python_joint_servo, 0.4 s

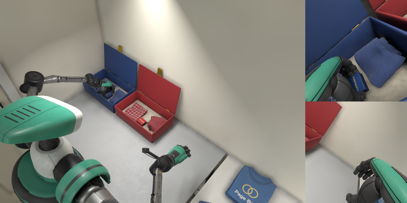R joints 34 104 -39 137 32 -39 76, 475 -318 172, 34 0 -94, 94 0 34, 51, tips 15 14 125, 21 79 126, 4 79 125, -12 79 121, -28 81 110. L joints 105 63 -122 82 78 -30 29, 605 399 31, 0 0 -100, -100 1 0, 46, tips 15 -15 125, 21 -76 126, 3 -76 126, -12 -76 122, -27 -72 109. Torso joints 226. Base. Camera -43 -644 1205, 50 47 -73, 68 -73 -1
right.servo_j([0.599, 1.810, -0.681, 2.386, 0.552, -0.675, 1.324])
right.gripper.move(0.051)
right.move_thumb(0.015, 0.014, 0.125)
right.move_index(0.021, 0.079, 0.126)
right.move_middle(0.004, 0.079, 0.125)
right.move_ring(-0.012, 0.079, 0.121)
right.move_little(-0.028, 0.081, 0.110)
left.servo_j([1.832, 1.099, -2.137, 1.429, 1.361, -0.520, 0.513])
left.gripper.move(0.046)
left.move_thumb(0.015, -0.015, 0.125)
left.move_index(0.021, -0.076, 0.126)
left.move_middle(0.003, -0.076, 0.126)
left.move_ring(-0.012, -0.076, 0.122)
left.move_little(-0.027, -0.072, 0.109)
torso.move(0.226)
base.move(0.000, 0.000, 0.000)

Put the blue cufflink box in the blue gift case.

right.servo_j([0.597, 1.805, -0.678, 2.384, 0.555, -0.679, 1.319])
right.move_thumb(0.015, 0.014, 0.124)
right.move_ring(-0.012, 0.080, 0.121)
right.move_little(-0.028, 0.082, 0.109)
left.servo_j([1.819, 1.089, -2.137, 1.416, 1.352, -0.512, 0.531])
left.gripper.move(0.031)
left.move_thumb(0.015, -0.031, 0.122)
left.move_index(0.021, -0.067, 0.124)
left.move_middle(0.004, -0.072, 0.125)
left.move_ring(-0.012, -0.074, 0.122)
